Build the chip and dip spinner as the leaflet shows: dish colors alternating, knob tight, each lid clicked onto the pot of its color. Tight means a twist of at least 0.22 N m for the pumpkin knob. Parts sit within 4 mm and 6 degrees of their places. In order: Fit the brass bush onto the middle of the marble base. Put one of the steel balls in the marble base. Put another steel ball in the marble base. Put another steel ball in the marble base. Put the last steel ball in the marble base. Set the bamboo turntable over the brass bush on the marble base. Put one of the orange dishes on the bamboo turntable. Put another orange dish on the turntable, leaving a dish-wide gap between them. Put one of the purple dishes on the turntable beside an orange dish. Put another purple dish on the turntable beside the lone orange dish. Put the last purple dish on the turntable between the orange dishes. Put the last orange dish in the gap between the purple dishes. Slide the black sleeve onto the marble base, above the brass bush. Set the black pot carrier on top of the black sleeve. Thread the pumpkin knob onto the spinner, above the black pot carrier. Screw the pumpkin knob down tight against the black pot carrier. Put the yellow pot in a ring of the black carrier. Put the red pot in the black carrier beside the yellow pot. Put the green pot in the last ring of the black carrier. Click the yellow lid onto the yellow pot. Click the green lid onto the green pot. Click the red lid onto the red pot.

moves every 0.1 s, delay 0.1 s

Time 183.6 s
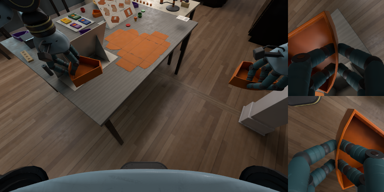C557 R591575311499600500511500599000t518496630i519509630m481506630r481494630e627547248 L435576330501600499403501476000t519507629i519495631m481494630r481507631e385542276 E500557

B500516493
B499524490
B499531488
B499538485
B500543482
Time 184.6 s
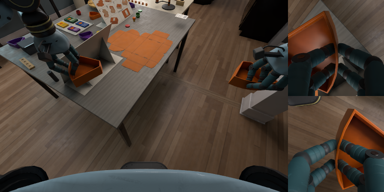C557 R591576311499600500511500599000t519496630i519509630m481506630r481494630e626547248 L435576330501600499403501476000t519507629i519495631m481494630r481507631e384542276 E500557

B500570471
B500572470
B500574469
B500574469
B500575469
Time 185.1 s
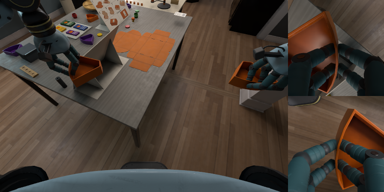C557 R591575311499600501511500599000t519496630i519509630m481506630r481494630e627547248 L435576330501600499403501476000t518508630i519495631m481494630r481507631e385542276 E500557

B500574470
B500572470
B500569471
B500567472
B500564473
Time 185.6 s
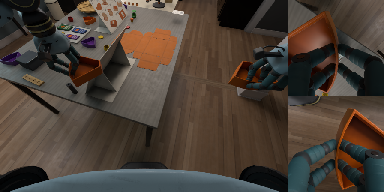C557 R591575311500600501511499599000t519496630i519509630m481506630r481494630e628547248 L436576330501600499403501476000t518508630i519495631m481494630r481507631e385542276 E500557

B500559475
B500554477
B500549480
B500544482
B500537485
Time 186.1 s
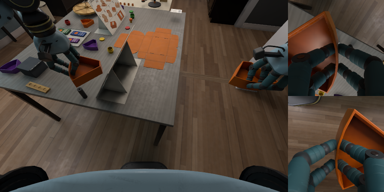C557 R591575311500600501511499599000t519496630i519509630m481506630r481494630e628547248 L436576330501600499403501476000t518508630i519495631m481494630r481507631e385542276 E500557

B499530487
B499523490
B500516493
B500509497
hold
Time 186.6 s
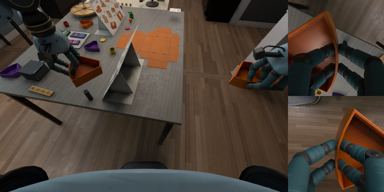C557 R591575311500600501511499599000t519496630i519509630m481506630r481494630e628547248 L436576330501600499403501476000t518508630i519495631m481494630r481507631e386542276 E500557

B500504499
B500508498
B500514497
B499519496
B499524494
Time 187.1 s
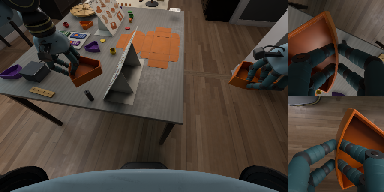C557 R591576311499600501511500599000t519496630i519509630m481506630r481494630e626547248 L435576330501600499403500476000t518508630i519495631m481494630r481507631e383542276 E500557

B499529493
B499533492
Ri501459464m500457454r501538469 B499537492
B499541491
B499546490
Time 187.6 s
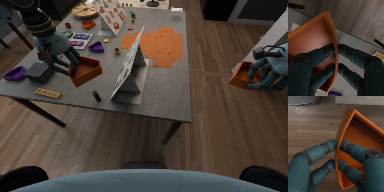C557 R591575311499600501511500599000t519496630i519509630m481506630r481494630e627547248 L435576330501600499403501476000t518508630i519495631m481494630r481507631e384542276 E500557

B499550488
B499554487
B499557487
B499560487
B499563486
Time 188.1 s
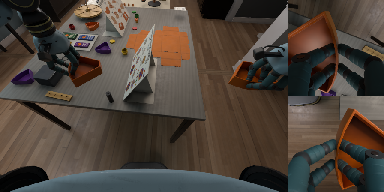C557 R591575311499600501511500599000t519496630i519509630m481506630r481494630e627547248 L435576330501600499403501476000t518508630i519495631m481494630r481507631e384542276 E500557

B499566485
B499568484
B499570484
B499572483
B499574483
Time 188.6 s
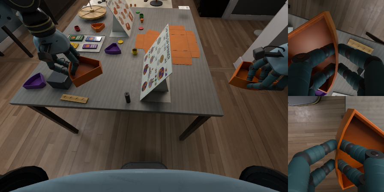C557 R591575311499600501511500599000t519496630i519509630m481506630r481494630e627547248 L435576330501600499403501476000t518508630i519495631m481494630r481507631e385542276 E500557

B499575482
B499576483
B499577482
B499577482
B498577482
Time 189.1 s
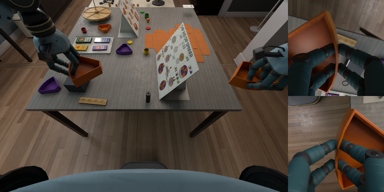C557 R591575311499600501511500599000t519496630i519509630m481506630r481494630e627547248 L435576330501600499403501476000t518508630i519495631m481494630r481507631e385542276 E500557

B498576483
B499576483
B499575483
B499573483
B499571483
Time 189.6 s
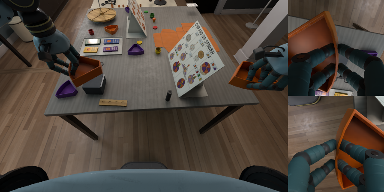C557 R591575311499600501511499599000t519496630i519509630m481506630r481494630e627547248 L435576330501600499403501476000t518508630i519495631m481494630r481507631e385542276 E500557

B499570484
Lt500475485m500541460 B499568485
B499565485
B499562486
B499559486
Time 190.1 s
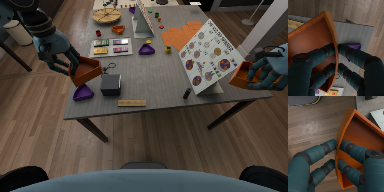C557 R591575311500600501511499599000t519496630i519509630m481506630r481494630e627547248 L435576330501600499403501476000t518508630i519495631m481494630r481507631e385542276 E500557

B499556487
B499553488
B498549489
B499545490
B499540491
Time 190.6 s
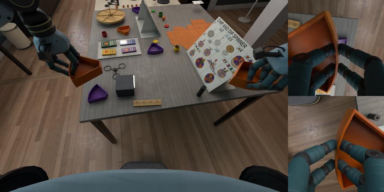C557 R591575311500600501511500599000t519496630i519509630m481506630r481494630e627547248 L435576330501600499403501476000t519508630i519495631m481494630r481507631e385542276 E500557

B499536492
B499532492
B500528493
B500522495
B499517496
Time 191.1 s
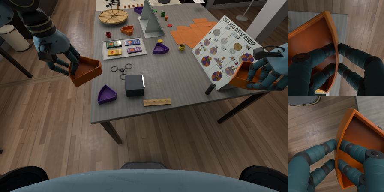C557 R591575311500600501511500599000t519496630i519509630m481506630r481494630e627547248 L435576330501600499403501476000t519508630i519495631m481494630r481507631e385542276 E500557

B499513497
B500508498
hold
hold
hold
